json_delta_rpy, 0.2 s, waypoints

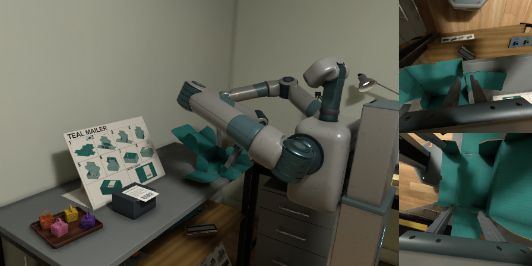R 612 -238 873, -17 3 -99, 97 16 -16, 77. L 472 -47 857, 45 7 -89, -16 99 0, 29. Camera -251 1096 1369, 60 -75 -27, -77 -63 5

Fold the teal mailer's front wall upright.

{"right": {"position": {"x": -1.5, "y": -1.4, "z": -10.6}, "rotation": {"roll": -0.4, "pitch": 1.9, "yaw": 0.1}, "grip": 0.61}, "left": {"position": {"x": 3.3, "y": -1.4, "z": -28.0}, "rotation": {"roll": 0.0, "pitch": 0.1, "yaw": -0.4}, "grip": 0.20}}
